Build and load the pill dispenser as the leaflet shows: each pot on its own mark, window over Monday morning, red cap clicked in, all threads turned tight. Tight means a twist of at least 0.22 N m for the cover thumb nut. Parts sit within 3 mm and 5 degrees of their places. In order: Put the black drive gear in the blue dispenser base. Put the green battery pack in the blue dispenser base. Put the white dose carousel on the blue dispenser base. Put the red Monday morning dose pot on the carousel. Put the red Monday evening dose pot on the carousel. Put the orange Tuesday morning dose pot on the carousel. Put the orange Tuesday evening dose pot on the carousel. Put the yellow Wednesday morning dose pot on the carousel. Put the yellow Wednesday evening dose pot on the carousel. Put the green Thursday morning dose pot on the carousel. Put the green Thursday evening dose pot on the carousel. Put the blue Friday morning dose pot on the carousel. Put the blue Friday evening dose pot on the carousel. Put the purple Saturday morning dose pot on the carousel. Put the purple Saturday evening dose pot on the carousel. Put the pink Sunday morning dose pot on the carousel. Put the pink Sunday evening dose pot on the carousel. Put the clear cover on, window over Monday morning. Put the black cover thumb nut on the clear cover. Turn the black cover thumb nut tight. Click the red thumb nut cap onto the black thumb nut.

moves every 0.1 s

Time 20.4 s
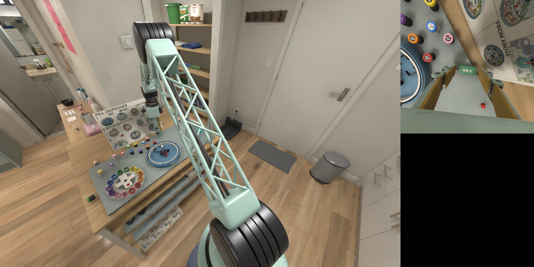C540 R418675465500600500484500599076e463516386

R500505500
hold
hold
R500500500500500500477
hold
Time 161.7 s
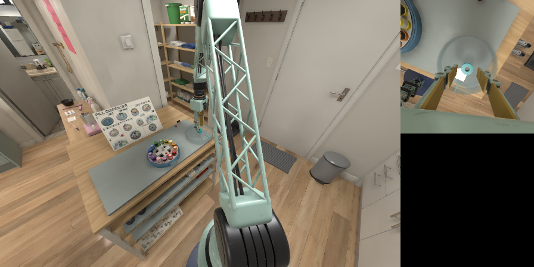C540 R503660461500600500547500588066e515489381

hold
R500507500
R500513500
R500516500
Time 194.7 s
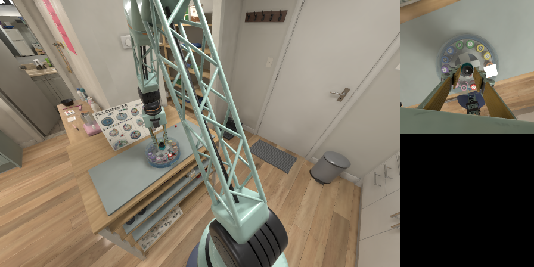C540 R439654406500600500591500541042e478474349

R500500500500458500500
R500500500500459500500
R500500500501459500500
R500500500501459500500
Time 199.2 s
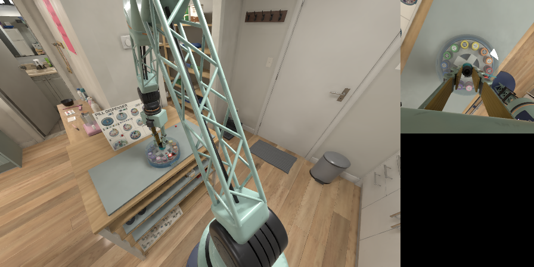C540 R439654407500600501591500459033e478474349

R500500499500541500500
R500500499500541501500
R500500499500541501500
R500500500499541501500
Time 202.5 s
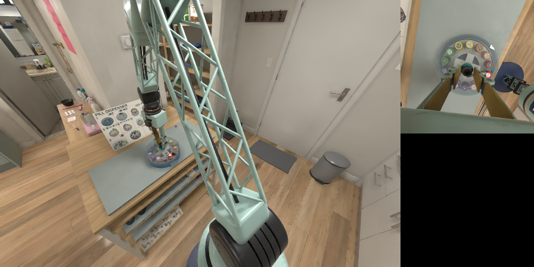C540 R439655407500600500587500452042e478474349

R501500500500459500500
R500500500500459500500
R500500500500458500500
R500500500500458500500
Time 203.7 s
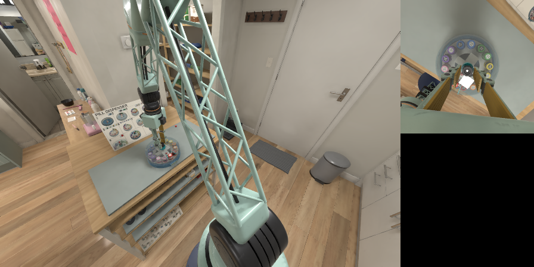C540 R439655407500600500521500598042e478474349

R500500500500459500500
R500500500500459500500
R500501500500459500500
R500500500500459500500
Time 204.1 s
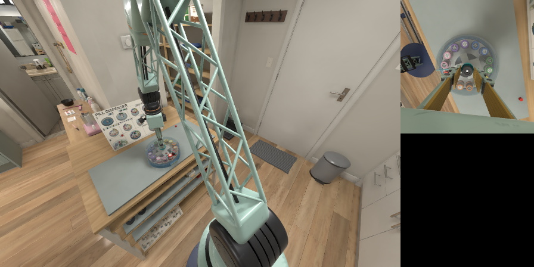C540 R439655406499600500461500592042e478474349

R500499500500459500500
R500500500501458500500
R500501500501458500500
R500500500500469500500
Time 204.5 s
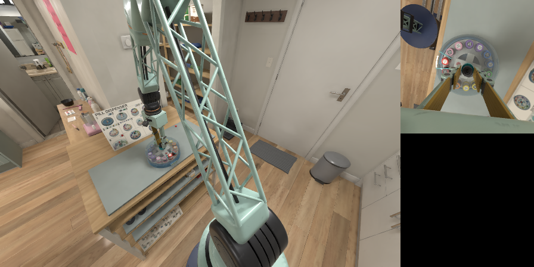C540 R439655407499600501414499552042e478474349

hold
R500500500500498500500
R500500499500500500487
R500500500
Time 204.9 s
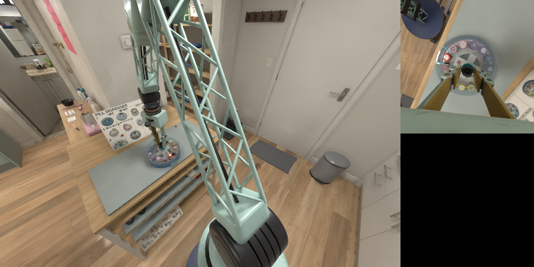C540 R439655406499600500409499541040e478474349

hold
hold
hold
R501500500500511500495
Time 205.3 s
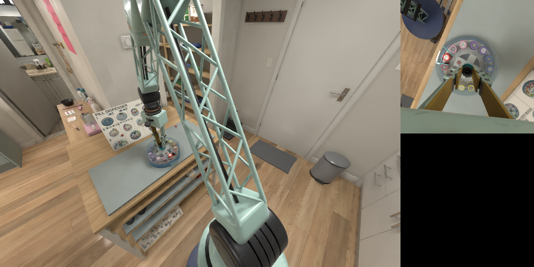C540 R439655406499600500409499542033e478474349

R501500500500528500500
R501500500500539500500
R501500500500542500500
R501500500500542500500
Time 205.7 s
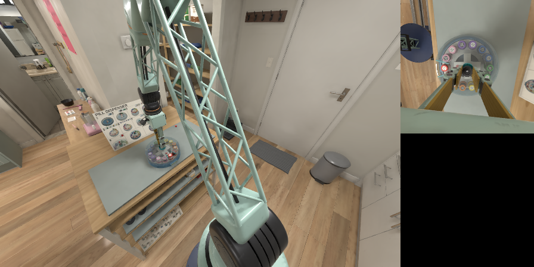C540 R439655407499600500445499584033e478474349

R501500500500542500500
R501500500500542500500
R501500500500542500500
R501500500500542500500
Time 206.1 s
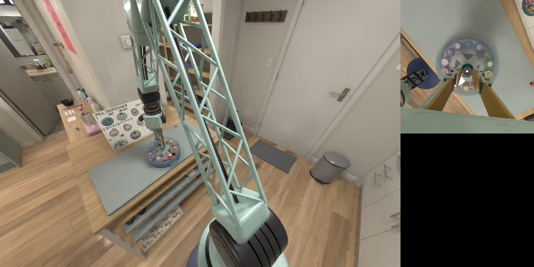C540 R439655407500600501504499600033e478474349

R501500500500542500500
R501500500500542500500
R501500499500542500500
R501500499500542500500
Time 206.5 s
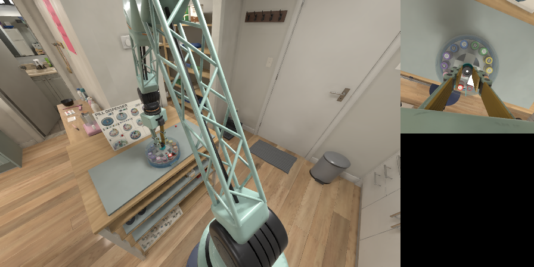C540 R439655407500600501561500579033e478474349

R501500499500542500500
R501500499500542500500
R501500499500542500500
R501500499499542501500
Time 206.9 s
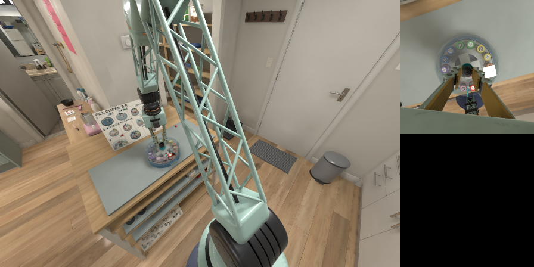C540 R439655407500600501596500528033e477474349

R501500499499542501500
R501500499500542500500
R500500499500542500500
R500500499499542501500
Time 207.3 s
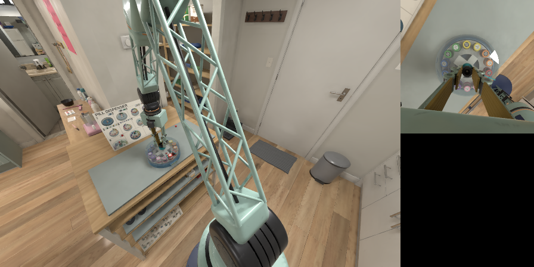C540 R439655407500600501595500467033e477474349

R500500499499542501500
R500500499500542500500
R500500499500542500500
R500500499500542501500
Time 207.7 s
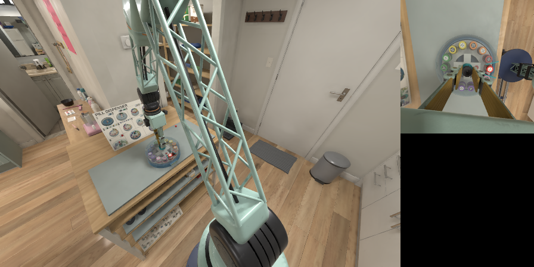C540 R439655407500600501557500418033e477474349

R500500499500542501500
R500500499500541500500
R500500499500541500500
R500500499500541501500
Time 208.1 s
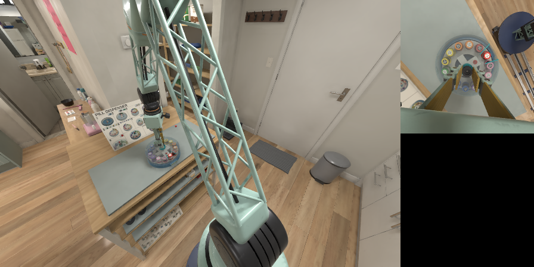C540 R439655407500600500499500400033e477474349

R500500500500541501500
R500500500500542501500
R500500500500542500500
R499500500500537500500
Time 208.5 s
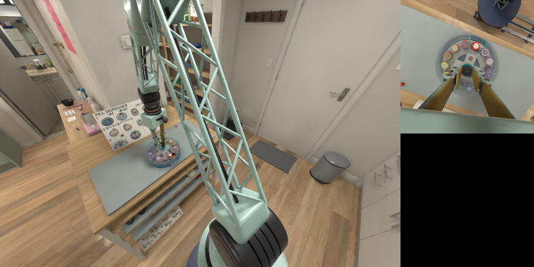C540 R439655407500600500441500419033e478474349

R500500500500522500500
hold
R500500500500501500500
hold
hold
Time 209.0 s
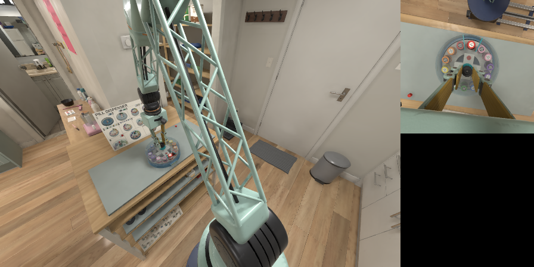C540 R439655406500600500432500427033e477474349

R500500500500500500510
R500500500500500500509
hold
hold
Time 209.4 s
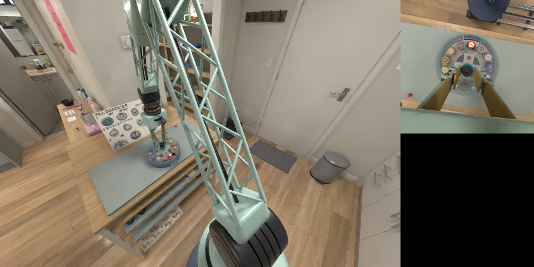C540 R439655406500600500432500427042e477474349

R500500500500496500500
R500500500500481500500
R500500500500466500500
R500500500500459500500
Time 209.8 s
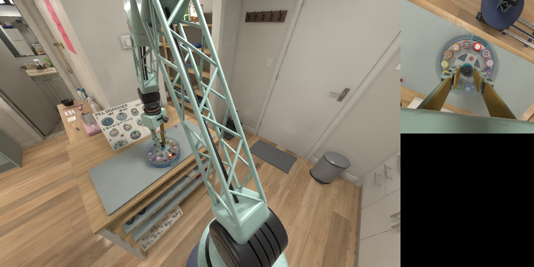C540 R439655406500600500460500408042e477474349

R500500500500458500500
R500500500500459500500
R500500500500459500500
R500500500500459500500
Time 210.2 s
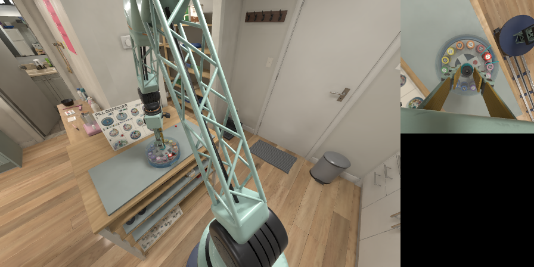C540 R439655406500600500521500402042e478474349

R500500500500458500500
R500500500500458500500
R500500500500459500500
R500500500500459500500
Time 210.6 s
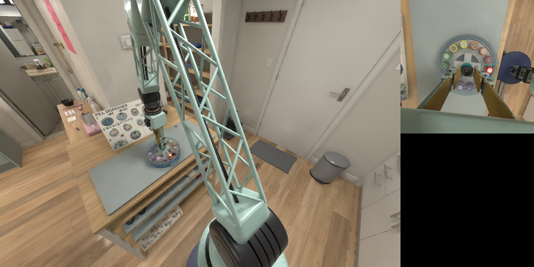C540 R439655406500600500574501432042e478474349

R500500500500459500500
R500500500500458500500
R500500500500458499500
R500500500501459499500
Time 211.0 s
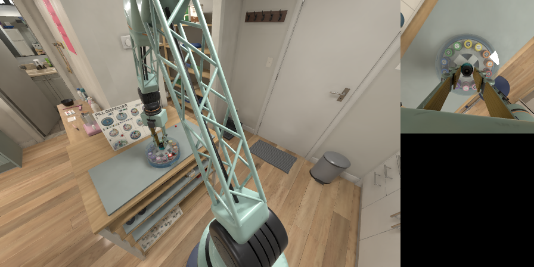C540 R439655406500600500599500488042e478474349

R500500500500459500500
R500500500500459500500
R500500501500459500500
R500500500500459500500
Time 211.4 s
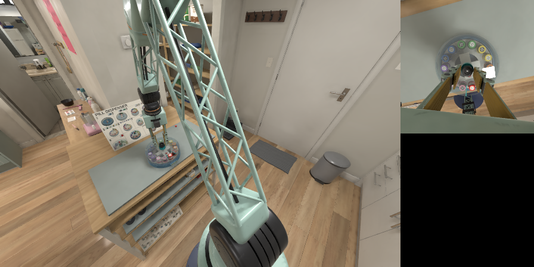C540 R439655407500600500588500548042e478474349

R500500500500458500500
R500500500500458500500
R500500500500459500500
R500500500500459500500
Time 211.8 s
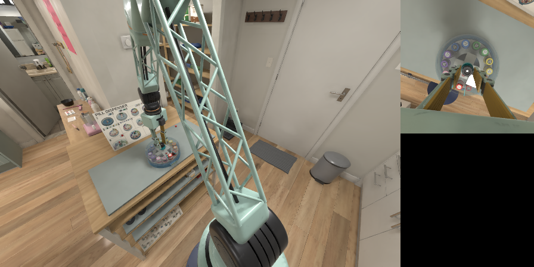C540 R439655407500600500544500590042e478474349

R500500500500458500500
R500500500501458500500
R500500500501459500500
R500500500500459500500
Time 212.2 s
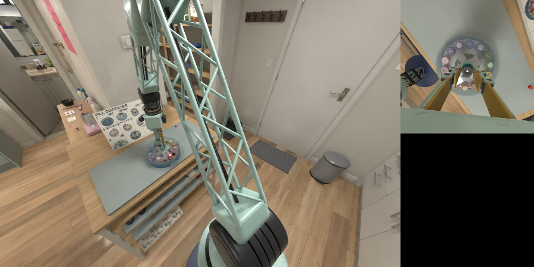C540 R439655407499600501483499599042e478474349

R500500500500459499500
R500500500500459500500
R500500499500458500500
R501500500500458500500
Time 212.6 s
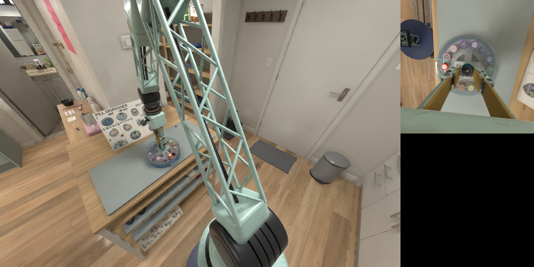C540 R439655406500600500429500570042e477474349

R500500500500459500500
R500500500500470500500
R500500500500486500500
hold
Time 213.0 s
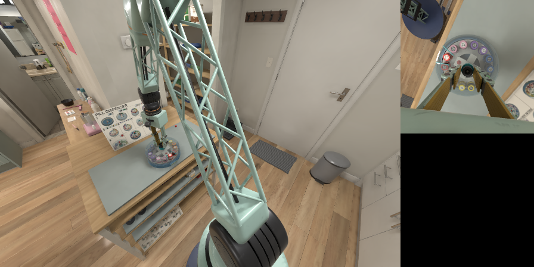C540 R439655406500600500408500540042e478474349

R500500500500501500487
hold
hold
hold
hold
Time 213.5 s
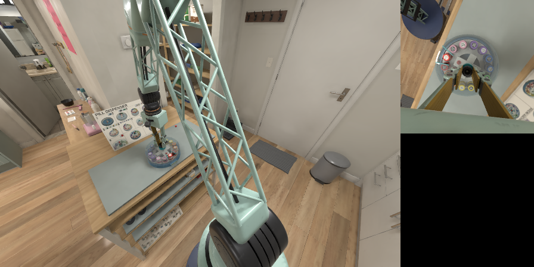C540 R439655406500600500409500541032e478474349

R500500500500511500500
R500500500500527500500
R500500500500538500500
R500500500500541500500
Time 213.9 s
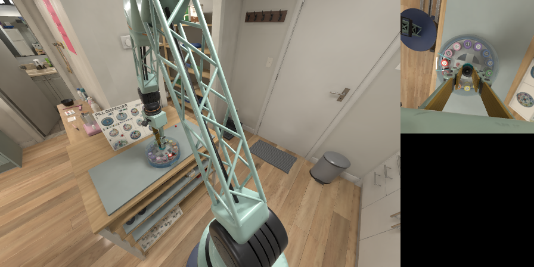C540 R439655406500600500428500569032e478474349

R500500500500542500500
R501500500500542500500
R501500500500541500500
R501500500500541500500
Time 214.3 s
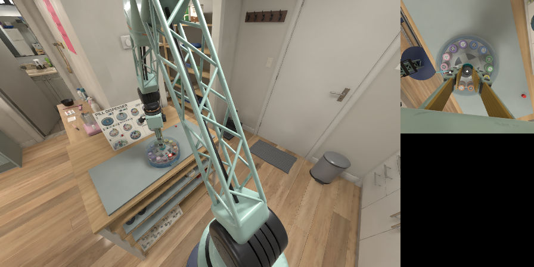C540 R439655407500600501482499598032e478474349

R501500500500541500500
R501500500500542500500
R501500500500542500500
R501500499500542500500
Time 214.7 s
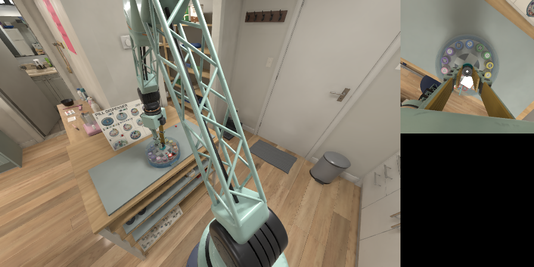C540 R439655407500600501542499591032e477474349

R501500499500541500500
R501500499500541501500
R501500499499541500500
R501500500499542500500
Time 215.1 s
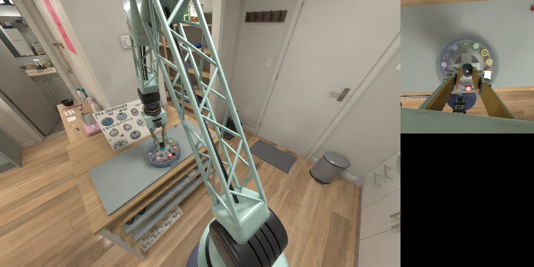C540 R439655407500600501587500550032e477474349

R500500499499542500500
R500500499500542500500
R500500499500541500500
R500500499500541501500
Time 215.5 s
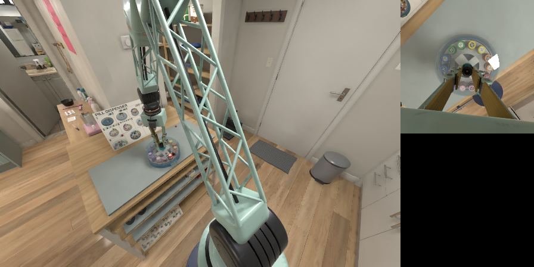C540 R439655407500600500599500489032e477474349

R500500499500541501500
R500500499500542501500
R500500499500542501500
R500500499500541501500
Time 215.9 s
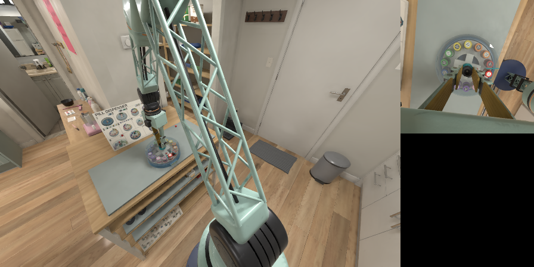C540 R439655407500600500574500433032e477474349

R500500499500541501500
R500500499500541501500
R500500500500541501500
R500500500500541500500
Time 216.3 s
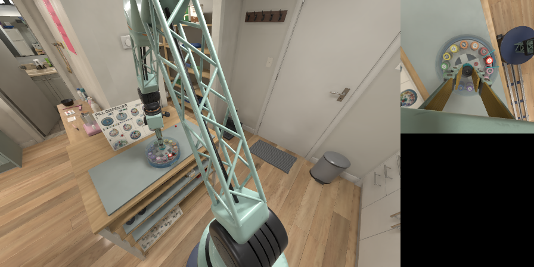C540 R439655407500600500522500403032e478474349

R500500500500542500500
R500500500500542500500
R500500500500541501500
R500500500500541501500
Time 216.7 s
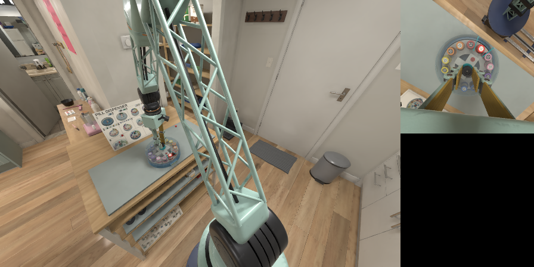C540 R439655407500600500461500408032e477474349

R500500500500538500500
R500500500500523500500
hold
hold
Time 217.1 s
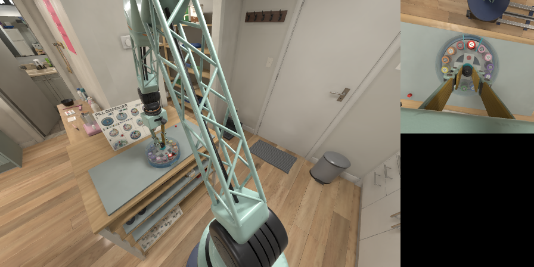C540 R439655407500600500431500427032e477474349

R500500500500500500510
hold
hold
hold
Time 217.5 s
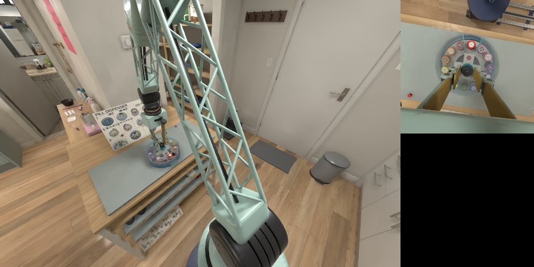C540 R439655407500600500431500427043e477474349

hold
R500500500500489500500
R500500500500473500500
R500500500500462500500
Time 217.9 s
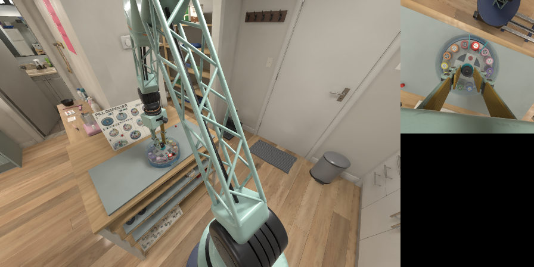C540 R439655407500600500452500412043e477474349

R500500500500459500500
R500500500500459500500
R500500500500459500500
R500500500500459500500
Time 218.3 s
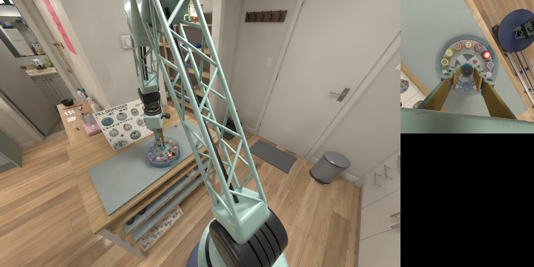C540 R439655406500600500512500401043e478474349

R500500500500460500500
R500500500500460500500
R500500500500459500500
R500500500500459500500
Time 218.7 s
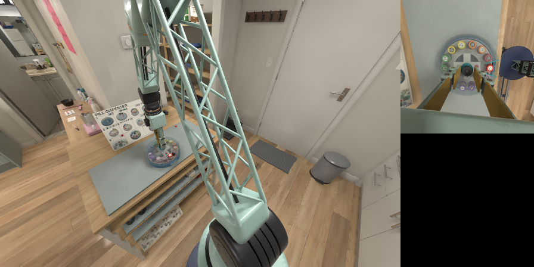C540 R439655406499600500567500425043e478474349

R500500500500459499500
R500500500501459499500
R500500500500460500500
R500500500500460500500
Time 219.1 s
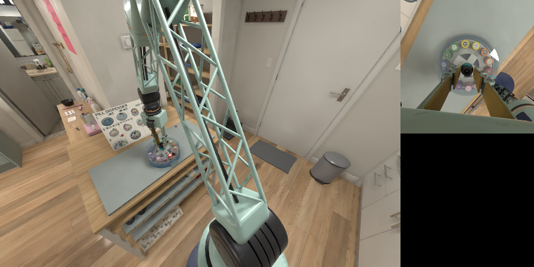C540 R439655407500600500597500477043e477474349

R500500501500459500500
R500500499500459500500
R500500500500459500500
R500501500500459500500
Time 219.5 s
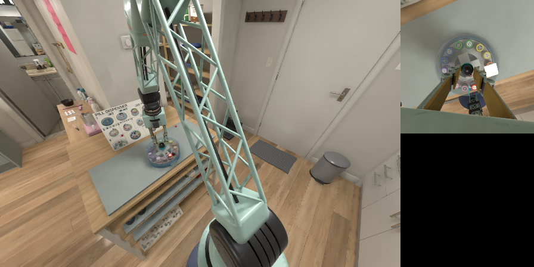C540 R439655407500600500593500537043e478474349

R500500500500460500500
R500500500500460500500
R500500500500459500500
R500500500500459500500
